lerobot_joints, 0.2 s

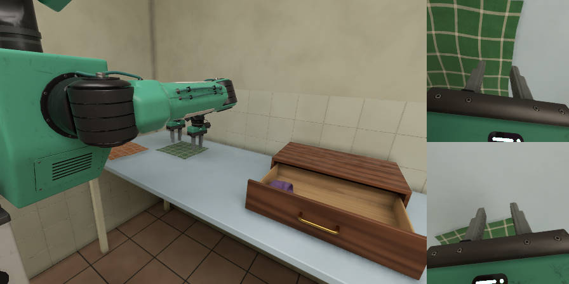R joints 93 8 -112 60 -76 72 -29, 719 -27 94, 1 1 -100, -98 20 -1, 42. L joints 84 20 -93 59 88 -82 -62, 753 150 94, 1 0 -100, -98 19 -1, 42. Torso joints 634. Base. Camera -157 -612 462, 83 46 -31, 49 -87 4
{"right_j1.pos": 93.0, "right_j2.pos": 7.8, "right_j3.pos": -111.8, "right_j4.pos": 60.0, "right_j5.pos": -76.5, "right_j6.pos": 72.5, "right_j7.pos": -29.0, "right_grip.pos": 38, "left_j1.pos": 84.0, "left_j2.pos": 19.8, "left_j3.pos": -93.2, "left_j4.pos": 58.8, "left_j5.pos": 87.6, "left_j6.pos": -82.0, "left_j7.pos": -61.8, "left_grip.pos": 38, "t1.pos": 633.8, "forward.pos": 0.0, "left.pos": 0.0, "turn_left.pos": 0.0}

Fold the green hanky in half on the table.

{"right_j1.pos": 92.6, "right_j2.pos": 7.3, "right_j3.pos": -111.8, "right_j4.pos": 58.8, "right_j5.pos": -76.3, "right_j6.pos": 72.7, "right_j7.pos": -29.7, "right_grip.pos": 38, "left_j1.pos": 83.8, "left_j2.pos": 19.4, "left_j3.pos": -93.1, "left_j4.pos": 57.5, "left_j5.pos": 87.7, "left_j6.pos": -82.0, "left_j7.pos": -62.5, "left_grip.pos": 38, "t1.pos": 633.9, "forward.pos": 21.7, "left.pos": 3.8, "turn_left.pos": 1.2}
